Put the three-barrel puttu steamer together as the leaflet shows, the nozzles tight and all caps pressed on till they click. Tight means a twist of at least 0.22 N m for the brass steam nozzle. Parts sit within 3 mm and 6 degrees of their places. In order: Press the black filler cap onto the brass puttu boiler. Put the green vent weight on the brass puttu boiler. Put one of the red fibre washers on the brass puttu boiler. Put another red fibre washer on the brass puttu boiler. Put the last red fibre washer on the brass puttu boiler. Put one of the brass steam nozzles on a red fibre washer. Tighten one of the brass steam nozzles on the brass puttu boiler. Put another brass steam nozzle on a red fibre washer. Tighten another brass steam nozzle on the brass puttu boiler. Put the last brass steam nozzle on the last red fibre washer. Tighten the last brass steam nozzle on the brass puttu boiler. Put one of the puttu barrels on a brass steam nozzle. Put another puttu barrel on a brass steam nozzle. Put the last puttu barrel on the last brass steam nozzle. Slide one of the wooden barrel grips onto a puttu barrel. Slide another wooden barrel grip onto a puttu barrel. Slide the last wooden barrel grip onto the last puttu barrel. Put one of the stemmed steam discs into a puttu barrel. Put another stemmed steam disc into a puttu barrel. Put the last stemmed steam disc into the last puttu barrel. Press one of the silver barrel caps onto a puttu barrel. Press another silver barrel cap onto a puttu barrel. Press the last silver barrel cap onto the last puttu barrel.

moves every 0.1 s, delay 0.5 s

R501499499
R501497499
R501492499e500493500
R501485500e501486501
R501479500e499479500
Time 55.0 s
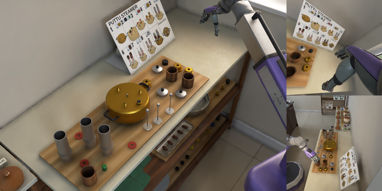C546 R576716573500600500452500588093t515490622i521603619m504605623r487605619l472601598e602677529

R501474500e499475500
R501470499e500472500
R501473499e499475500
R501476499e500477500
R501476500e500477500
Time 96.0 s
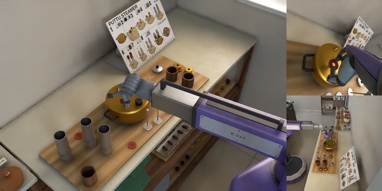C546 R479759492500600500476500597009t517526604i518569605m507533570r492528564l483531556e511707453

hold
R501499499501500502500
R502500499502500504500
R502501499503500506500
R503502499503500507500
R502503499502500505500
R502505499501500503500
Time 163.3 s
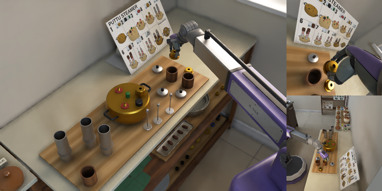C546 R534749566500600501468499595034t515521622i524570623m505570623r492529564l483531556e558699517

R470496460500479501500
R470496459500479500500
R470496459499478500500
R469496459499478501500
R469496459499479501500
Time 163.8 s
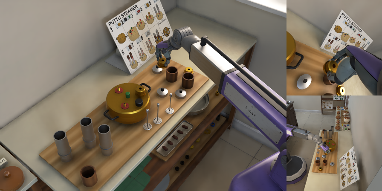C546 R520747547500600500441500581034t515521622i524570623m505570623r492529564l483531556e553698506

R470496459499479501500
R470496459500479500500
R470496459500479500500
R470496460499480500500
R471497461499481501500
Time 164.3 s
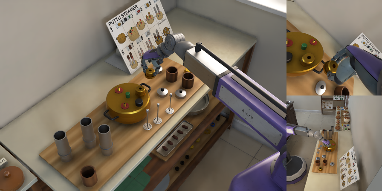C546 R503746525500600501414500552034t515521622i524570623m505570623r492529564l483531556e544696493

R472499463499485501500
R474502465499490501500t500520494i498489498m501489496r499500498
R479508472500495500500
R485512479500498500500
R492514487
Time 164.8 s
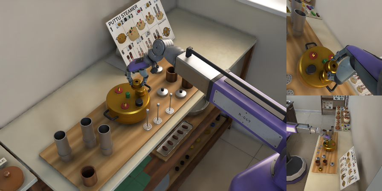C546 R488744505500600501402500520034t515521622i524570623m505570623r492529564l483531556e534695484

R497513493
R500509498
R501506500
Rt502520495
hold
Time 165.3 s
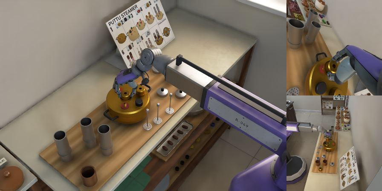C546 R479748493500600501401500511034t514521621i524570623m507570623r492529564l483531556e526698477

hold
hold
hold
R501500500500500501500
R500501500501500502500
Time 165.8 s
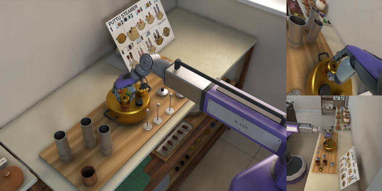C546 R478752492500600500401500510034t514521622i524570623m507570623r492529564l483531556e525702475

R500503500t503521494
R501504500
R502505500
R502505499
R501505499
R501505499
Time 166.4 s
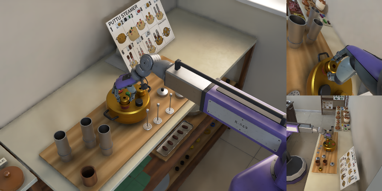C546 R478753492499600501401499510034t514520622i524569623m507570623r492529564l483531556e526702475

R501503500
hold
hold
R501499499500511500500
R501500500500524500500
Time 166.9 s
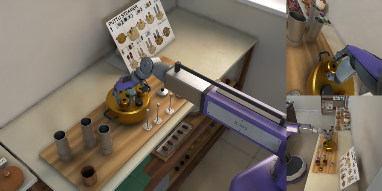C546 R478757492499600501401498511034t515520622i524570623m507570623r492529564l483531556e526706475

R502500500500539500500t503520495
R502500500500550500500
R502500500500556500500
R502500500501558500500
R502500500501559500500
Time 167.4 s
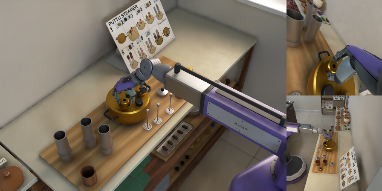C546 R478757492499600501402499519034t515521622i524570623m507570623r492529564l483531556e526706474

R502500500501559499500
R503500500501559499500
R503500500501560499500
R503500499501559499500
R502500499500559499500
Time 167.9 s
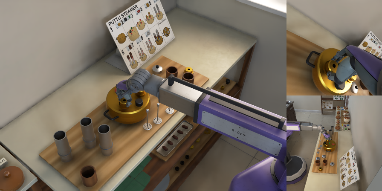C546 R478757492500600500451500587034t515521622i524570623m507570623r492529564l483531556e518706458

R502500499499559499500
R502499499499558499500
R502499499499548498500t499520495m499490497
R502500499499535498500t499515497i499492499m499492498r500500499
R502499499499520499500t500505499i500497499m500498499
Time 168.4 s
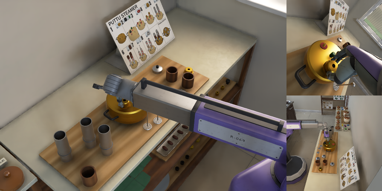C546 R479757492500600501546499589034t517521622i524570623m507570623r492529564l483531556e495706453

R502498499t501500500i500501500m501501500r499500500l499500500
Rt501500500r499500500l499500500
Rt501500500i499501500m500501500r500500499l501500500
Ri500501500m500501500r501500500l501500500
Rt500498500i500504500m500504500l501500501
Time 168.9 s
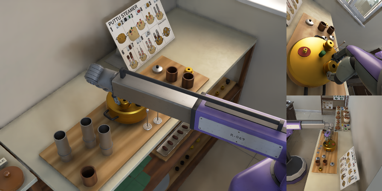C546 R479757492501600500596499529034t516520622i524570623m506570623r492529564l483531556e476706467

Rt499494499i500508500m500508500r500500503l500499504
Rt498492499i500509500m499509500r499501507l500499507
Rt498496500r499501505l500500506
Rt499500500l500501509
R500498499501500501500r500501503
R499498499501497502500t500502500r500501503l500501505
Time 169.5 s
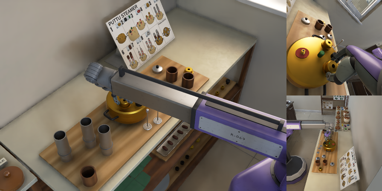C546 R479757492501600499597499526044t517516622i524576623m507575623r492529565l483531557e475706469

R500498499500487502500r500501503l500502504
R501499500500473501500r500501503l500501502
R502499499500458500500l500501502
R501499499501446500500r500500502
R502499499501440501500l501500502
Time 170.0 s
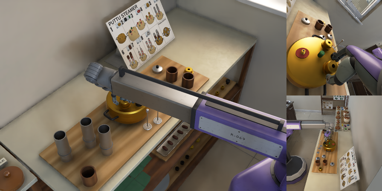C546 R479757492501600500596499526053t515513622i524581623m506581623r492530573l482531566e475706469

R502498500501439501500
R502498499501440501500
R501499499501440501500
R502499499501440501500
R502498500500440502500
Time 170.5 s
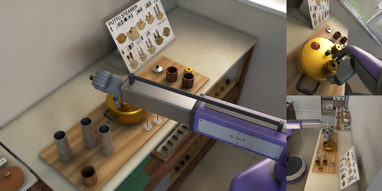C546 R478757492500600499554501584052t515514622i524582623m506581623r492531578l482532570e489705456

R502498501500439502500
R502498501500439502500
R501498501500440502500
R501498501500441502500
R501498501499439502500
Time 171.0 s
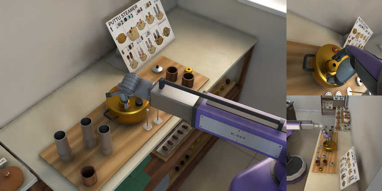C546 R479757492501600499467501594052t515514622i524582623m506581623r492531578l482532570e510705453

R501498501499439502500
R501497501498439501500
R501498500498439501500
R501498501498439501500
R501498501499439500500
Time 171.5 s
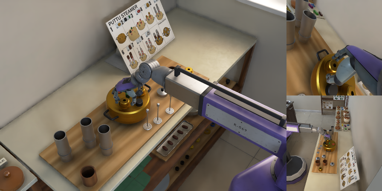C546 R479757492501600501402501522052t515514622i524582623m506581623r492531578l482532570e525705470

R501498501499440500500
R501498500499443499500t500502500i500498500m500498500
R501498500499454499500t500505500i500495500m500495500
R501498500499466499500t500509500i500491500
R501499500499482499500i500495500m500495500
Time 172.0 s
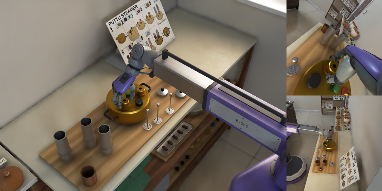C546 R479757492499600501432500427052t515514622i524582623m506581623r492531578l482532570e515706494

Rt499500500i500495500m500495500
R501500499t500495500i499498500m500499500
R501499499500504500500t500504498i499494499m500497499r500500498l500500499
R501499499500514500500t502522494i499487498m500488497r500499496l501499497
R502499500500527500500t503531490i498482496m499483495l502499496
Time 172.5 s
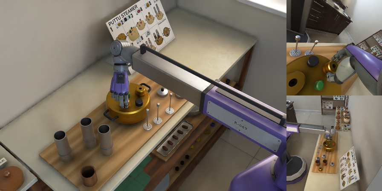C546 R479757492499600500503500400041t515520622i524575623m506577623r492531578l482532570e495706503

R502499500500542500500t503525492i498484497m499488496r500499496l502499496
R502498500500553500500t503527492i498483497m500487496r500499496l502500496
R502498500500560501500t504525492r500499496l501499496
R502499500500561501500t503521494i498487497m500490497r500499496l501499496
R502499499500561501500t504515496i498490498m500492498r500499496l501499496
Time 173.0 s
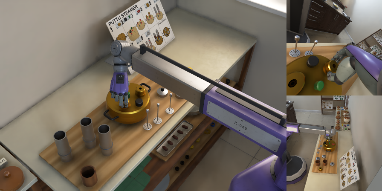C546 R479757492500600500488500401034t515521621i524570623m506571622r492531576l482531568e497706503

R502499499501560500500t504510498i498492498m500495499r500499496
R502499499501560500500t504507499i499494499m500496499r500499496
R503499499501560501500t504504499i499495499m500497499r500499496l500501499
R503499499501561501500t503503499r500500497l500501500
R503499499501560500500t502503500r499501499l500501502
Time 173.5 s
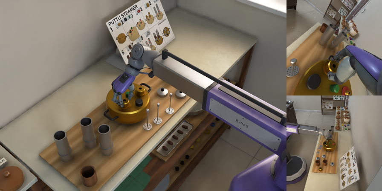C546 R478757492500600499417500445034t514522621i524570623m506571622r492529571l484530562e515706495

R502498499501559500500t501505500i498491499m500494499l500501503
R502498499501560499500t501510498i498488498m499491498r500501499l500501502
R502499499502561499500t501512497i498487498m499490497r500500497l501501500
R502499499502561499500t501509498i498489498m500492498r500500496l501500498
R502498499501561499500t500505499i498491499m500494499r500500496
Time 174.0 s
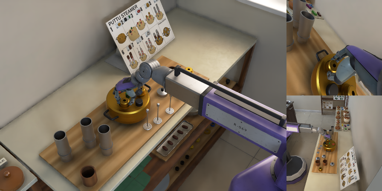C546 R478757492500600498410501543036t516521621i525572623m506573623r492528567l483530559e525706470

R502498499501561499500t499503499i498493499m500495499
R502498499500561498500t499502499m500496499l500500501
R502498499500561498500t499502500i499494499m500497499r499500500l500500503
R502498499500561499500r499500502l500500504
R501498498500557499500t499505499i499493499m500497499
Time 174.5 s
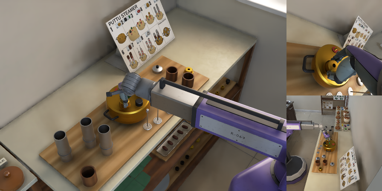C546 R478757492499600499488501599034t517522622i524571623m506572623r492529566l483531558e511706453

R501498498499547498500t499507498m500496499r500500499l501500502
R501498499499534498500t499505499i499495499m500498499l501500500
R501498499499518499500t500501500i500499500m500499500r500500499l500500499
R501497499t500499500i500501500m500501500
Rt501499500
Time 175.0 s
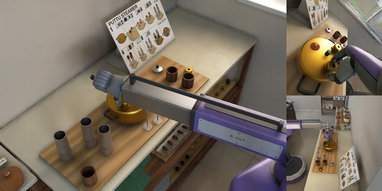C546 R479757492498600501584501554036t516520622i524571623m506572623r492529568l483531560e481706462

R501498499t500498500i500501500m500501500
Rm500502500
Rt500496500i499503500m500504500
Rt500493500i499510499m500507500r500500503l500500502
Rt499494500i499510499m500507500r500500505l501499505
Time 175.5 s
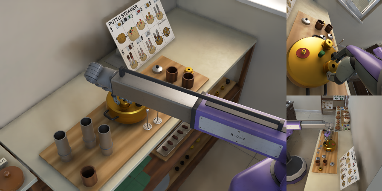C546 R479757492500600500597500526038t516519622i525572623m506572623r492529567l482530559e475706469

Rt499498500i500506500r500500505l500501508
R501499500500495500500i500501500r500500505l500502506
R501499500500484500500i500499500r500501503l500502505
R502499500500470501500r500501502l500501504
R502499499500455501500r500501502l500501504
R502498499501445500500r499501502l500501502
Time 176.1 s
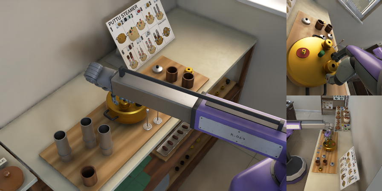C546 R479757492500600500597500526054t516512622i524582623m506580623r492529571l482530562e475706469

R502498499501441500500l500501502
R502498499501440501500
R502499499501439501500
R502499500501439501500
R502498500501440501500
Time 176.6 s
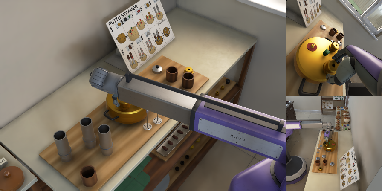C546 R479757492500600499575501566053t515513622i524582623m506582623r492530577l482532569e481705461

R501498500500440502500
R501498500500439502500
R502498501500440502500
R502498501500440502500
R501498501499439502500
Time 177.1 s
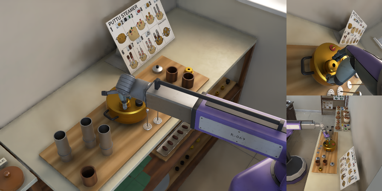C546 R479757492501600499483501598053t515513622i524582623m506582623r491531578l481533570e506706452

R501497501499439502500
R501497501499440502500
R501498501499439501500
R501498501499439501500
R501498501498439500500
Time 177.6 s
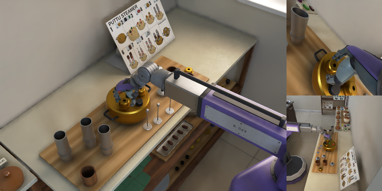C546 R479757492502600500407501537053t515513622i524582623m506582623r491531578l481533570e524706466

R501498500498440500500
R501498500499439500500
R501498500499444500500t500503500i500496500m500497500
R501498501499456499500t500506500i500494500m500495500
R501498500499470499500t500509500i500494500m500495500
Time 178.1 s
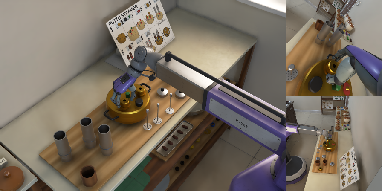C546 R479757492500600502421501439053t515513622i524582623m506582623r491531578l481533570e518706491

R502499500499485499500t500508500i500495500m500495500
R502500500i500495500m500495500
R501501499500499499500t499494500i500499500m500498500
R501500499500505499500t500502499i500499500m500498499r500500499l501500499
R501499499500516500500t501515495i499493499m500492497r500499496l501499497
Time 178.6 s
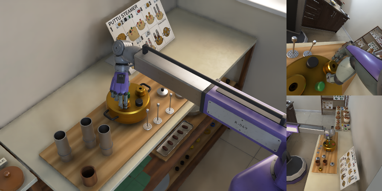C546 R478757492499600500497500400045t515517622i524578623m506578623r491531578l481533570e497706503

R502498500500530500500t503531490i498483497m499483495l502499496
R502498500500545500500t503531489i498483497m499483495r500499496l502499496
R502498499500556500500i498483496m499483495r500499496l502500496
R502498499500560501500t504528490i499485497m500485495r500499496l501500496
R502498500500560501500t504524493i499488498m500488497r500499496l501499496
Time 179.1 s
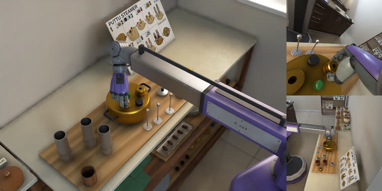C546 R479757492500600500501500400038t515519622i524573623m506573622r491531578l482532570e493706503

R502498500500561501500t504517495i499492498m501491497r500499496l501500496
R502499499501561500500t503512497i499494499m500493498r500499496l501500496
R502499499501561500500t502508498i499495499m500495498r500499496
R502498499501560501500t502505499i499496500m500495499r500500496l500500498
R503498499501560501500t503505499
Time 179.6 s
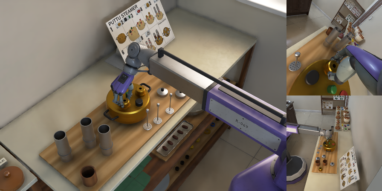C546 R478757492500600500427500431033t514522621i524570623m505570622r491529572l483531563e512706498

R502498499501561500500t503509498i499494499m500493498
R502499499501561500500i499493499r500500497
R502499498502561500500t501507499
R502498499502561499500t501509499i499492499m500492498
R501498499501561499500t501510498i499491499m500490498
